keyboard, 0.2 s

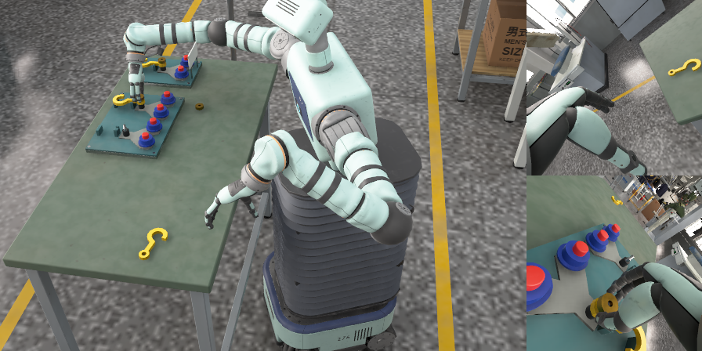R -453 1156 1732, 0 100 -1, -14 -1 -99, 25, tips 13 20 105, 18 60 105, 3 56 106. L -88 934 919, 0 100 0, 98 0 22, 81, tips 13 10 103, 18 -89 104, 3 -89 105. Base. Camera 2022, -1 66 75, 100 2 0

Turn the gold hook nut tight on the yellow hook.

R> q1 x16 thumb 0 7 -1 index 0 -6 -1 middle 0 2 -1
